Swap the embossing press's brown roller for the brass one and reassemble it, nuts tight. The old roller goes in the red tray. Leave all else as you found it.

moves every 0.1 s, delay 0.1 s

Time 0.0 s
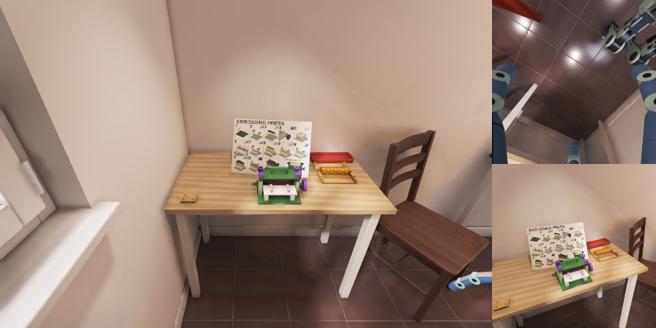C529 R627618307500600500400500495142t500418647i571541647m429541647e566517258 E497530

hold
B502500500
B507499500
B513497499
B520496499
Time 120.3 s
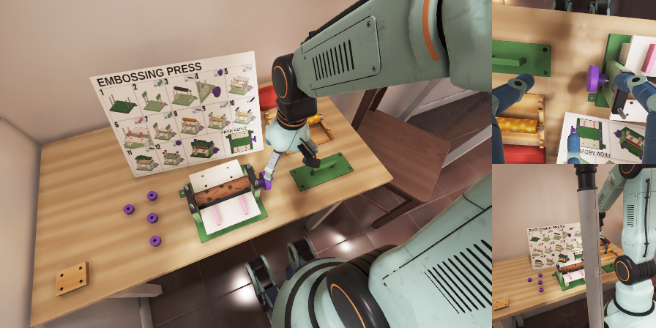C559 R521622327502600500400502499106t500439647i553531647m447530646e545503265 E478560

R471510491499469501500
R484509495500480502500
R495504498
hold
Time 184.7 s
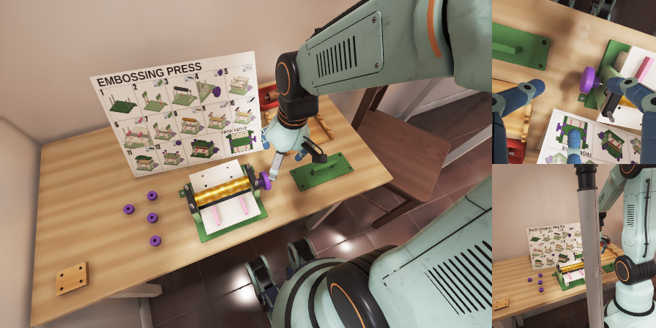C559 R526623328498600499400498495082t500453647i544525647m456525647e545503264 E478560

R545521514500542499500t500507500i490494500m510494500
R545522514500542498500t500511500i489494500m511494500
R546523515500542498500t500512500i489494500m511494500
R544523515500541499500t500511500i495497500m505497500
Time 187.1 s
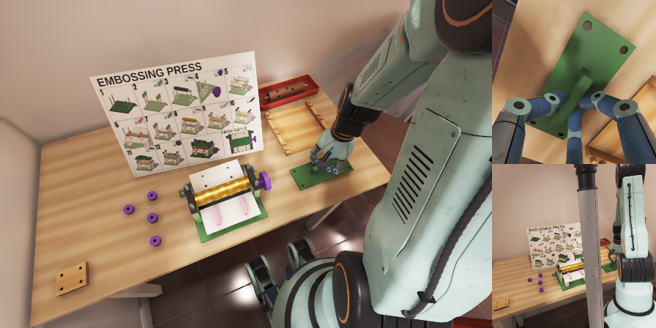C559 R561649339501600500463500593015t500482646i511508645m488508644e548512294 E478560

R500487500
R500482500
R500479500i498494497m502494497
R500487500
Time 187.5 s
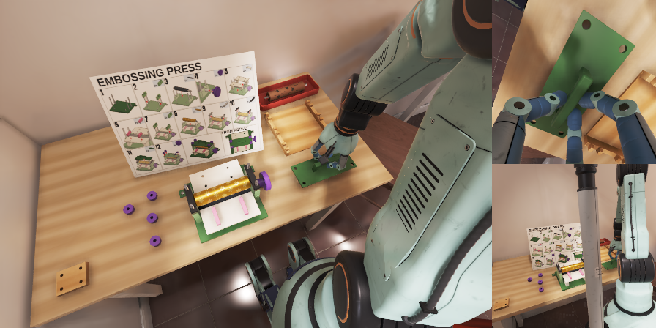C559 R561642339501600501463500593015t500482646i512508645m488508645e547510289 E478560

R500495500
Ri495496497m505497497
hold
R497498499
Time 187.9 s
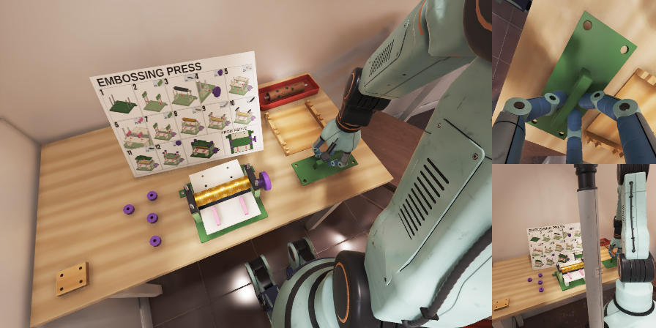C559 R561640339501600501463500593015t500482646i511508644m488508644e547509286 E478560

R484486495
R470472490499500500500
R464466487t500507497m502495499
R463466487498500500500
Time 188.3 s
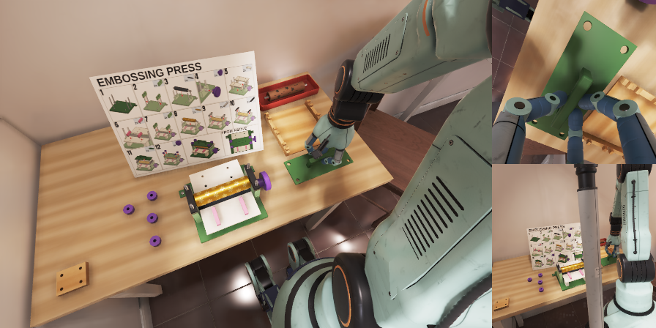C559 R552632336501600500463500593013t500482646i510508644m490508644e545506279 E478560

R462467488498500500500
R461470488498500500500m504496498
R459476486
R457483485498500500500
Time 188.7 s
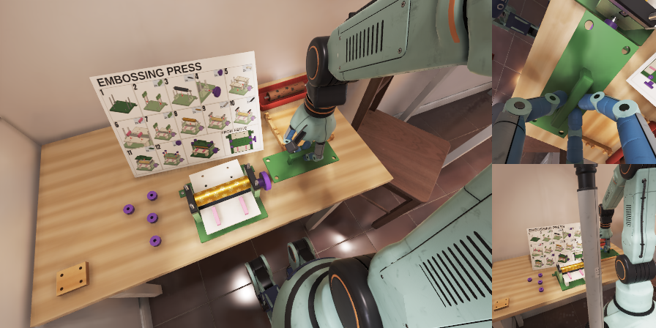C559 R536618331502600498463502593013t500482646i510508644m490508644e545503264 E478560

R453490485
R451496485
R451499484498500501500
R451500484
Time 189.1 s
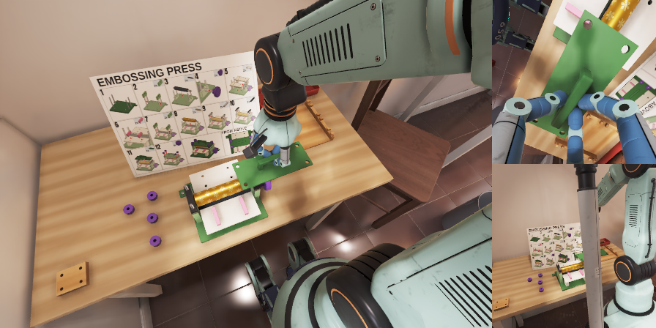C559 R515614325503600497463504593013t500482646i510508644m490508644e547503262 E478560

R450500484498500500500
R450501484
R453502485
R460504486
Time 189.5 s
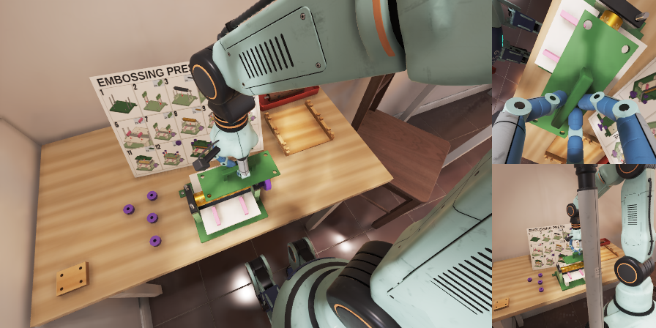C559 R494615318504600496463506593013t500482646i510508644m490508644e543504268 E478560

R475503491
hold
hold
hold
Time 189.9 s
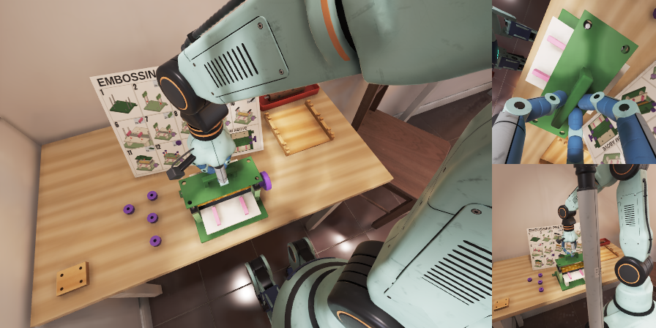C559 R485616315504600495463506593013t500482646i510508644m490508644e539505272 E478560

R499502499500501500500
R499504499501501499500
R499506500501501499500
R500507500
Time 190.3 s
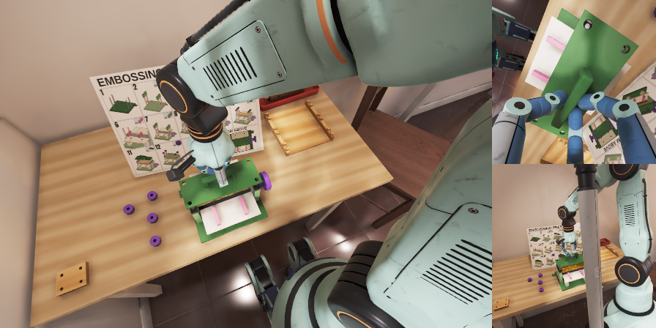C559 R485617315504600496464505593013t500482646i510508644m490508644e539505272 E478560

R500507500
R500506500
R500503500
hold
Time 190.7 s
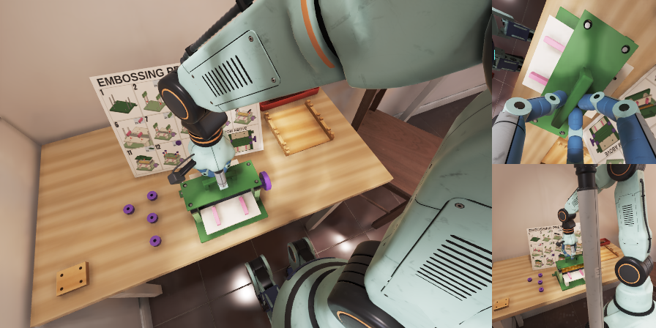C559 R485620315504600496464505593013t500482646i510508644m490508644e537505273 E478560

hold
R500503500
R500507500
R500507500
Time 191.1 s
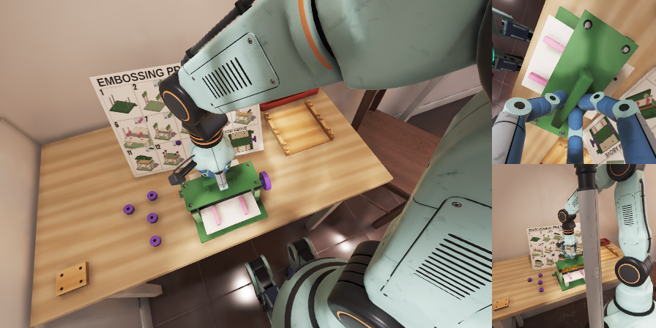C559 R485621315504600496464505593013t500482646i510508644m490508644e537506274 E478560

R500506500
R500504500
R500503500500500499500t500506497i498497498m502496498
Rt500502499i499499499m501499499
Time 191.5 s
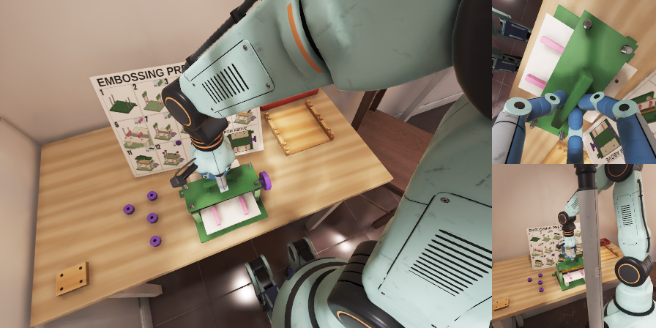C559 R485623315504600496464505593013t500482646i510508644m490508644e536506275 E478560

Rt500499500i501501500m499501500
Rt500497500i503501500m497502500
Rt500495500i505502500m495502500
Rt500489500i514506502m486506502
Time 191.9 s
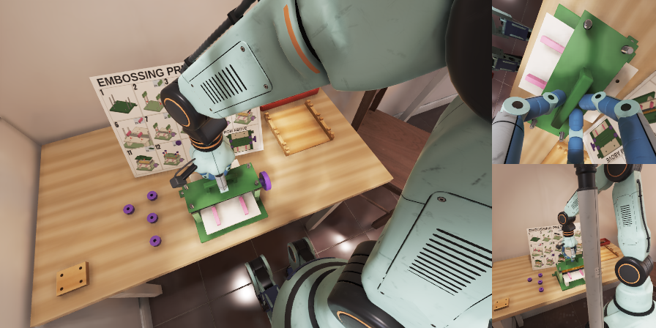C559 R485624315505600496464505593017t500480647i511509644m489510644e535506275 E478560

Rt500491500
Rt500495500i509504502
Rm496501501
Ri502500501m498500501
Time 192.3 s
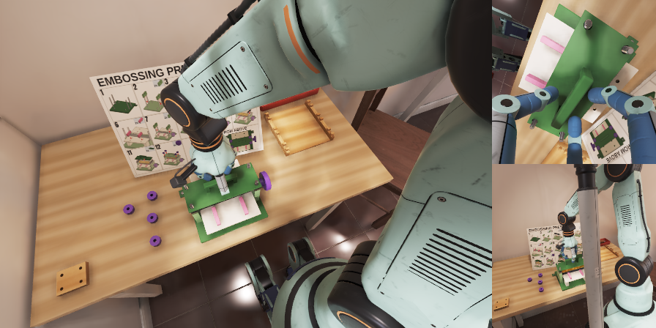C559 R485624315505600496464505593041t500470647i524515646m476515646e535506275 E478560

hold
Rm499500500
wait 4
R500490499500487501500
R498481498499473502500
R490481493499469502500
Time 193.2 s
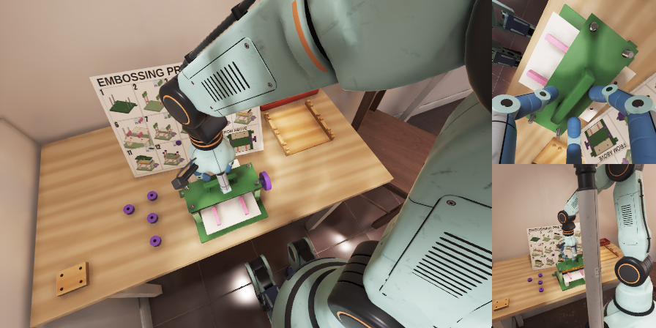C559 R485621314504600497452505588043t500470647i525515647m475515647e536506274 E478560

R479486486499469502500
R466493477499468501500
R456500471499468502500
R454509468499469502500
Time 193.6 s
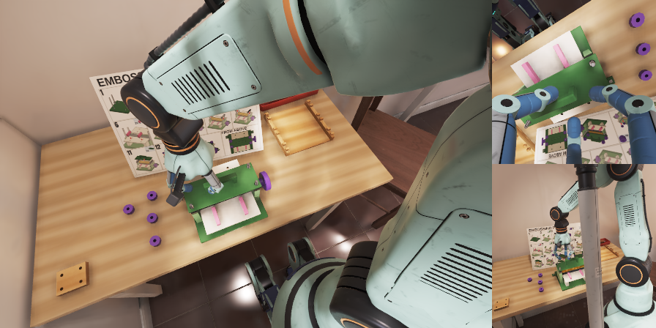C559 R473616307504600498416505555043t500470647i525515647m474515647e536505273 E478560

R455517468500469502500
R458527471500470502500
R461536474499470502500
R464542477499469502500
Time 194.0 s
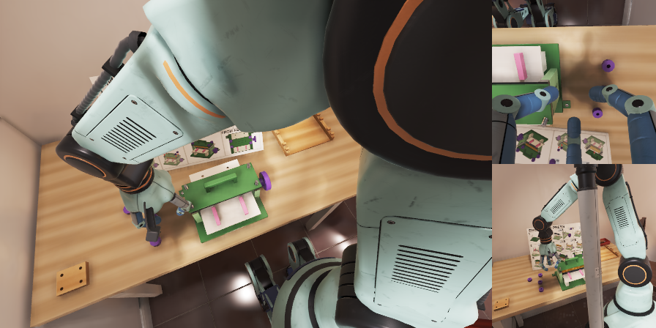C559 R454625294503600499401503511043t500470647i525515647m474515647e522509276 E478560

R469545479500469502500
R477545483500469502500
R483541488500471502500
R491526494500482502500
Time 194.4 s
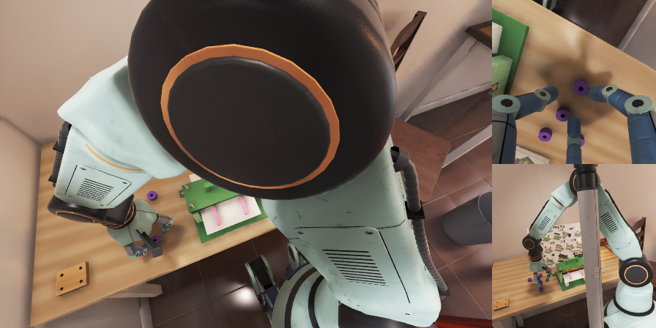C559 R441644286502600500407502464043t500470647i525515647m474515647e504518277 E478560

hold
hold
hold
R500508500
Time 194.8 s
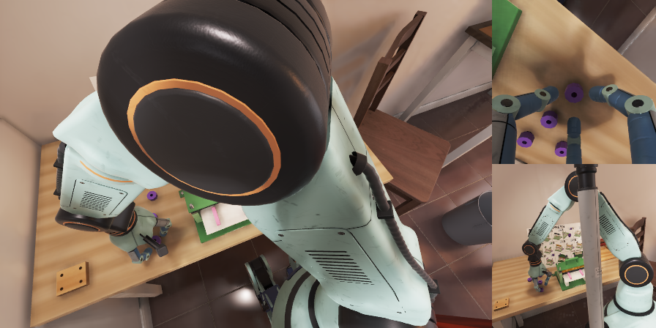C559 R440648285501600500411501454043t500470647i525515647m474515647e499522278 E478560

R500515500500500501500t500506500i495497500m505497500
R500516500t500512500i490494500m510494500
R501514500t500512500i489494500m510494500
R500508500t500503499i496498499m503498499
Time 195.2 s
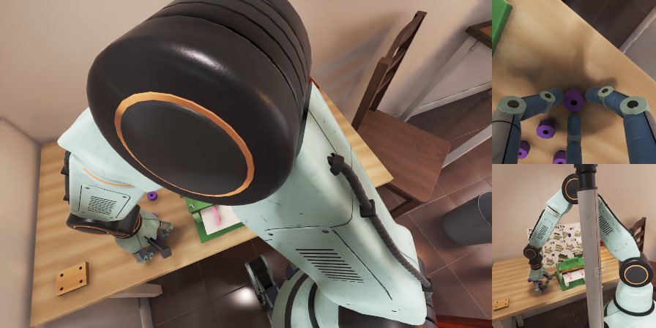C559 R440654285500600500411500454028t500479647i519511647m480511647e496524278 E478560

Rt500506497i491495496m509495496
Rt500511495i486491492m514492492
Rt500513494i484490491m516491491
Rt500512495m515491492
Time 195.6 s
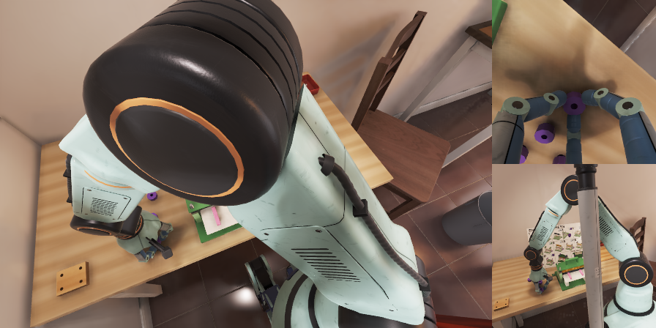C559 R440655285500600500411500454022t500482646i516509646m483509646e495525279 E478560

R500499500m515492493
R500494500
R500488500
R500481500
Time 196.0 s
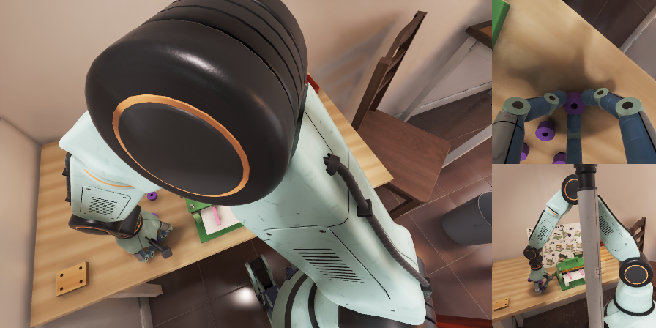C559 R440653285500600500411500454021t500482646i517509646m484509646e496524278 E478560

R500478500
R500485500
R500495500
hold
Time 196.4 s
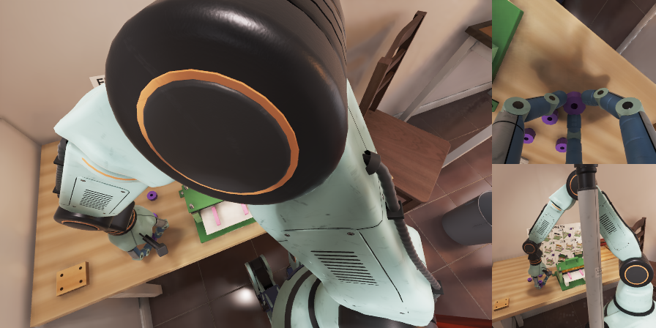C559 R440646285500600500411500454021t500482646i517509646m484509646e500521277 E478560

hold
R509484505500479500500
R518468510500457500500
R522463512500450500500
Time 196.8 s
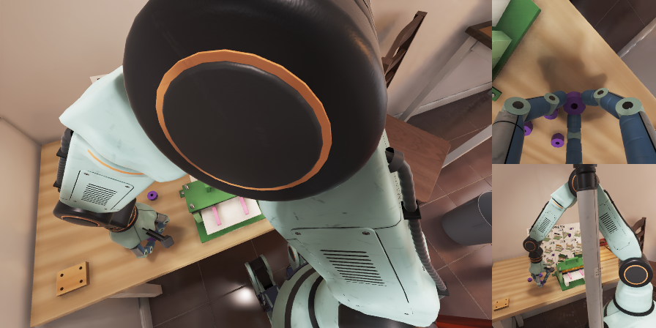C559 R443641286500600500423500436021t500482646i517509646m484510646e503519277 E478560

R523465513500450500500
R525468514500450499500
R528470516500450499500
R530473516500450499500
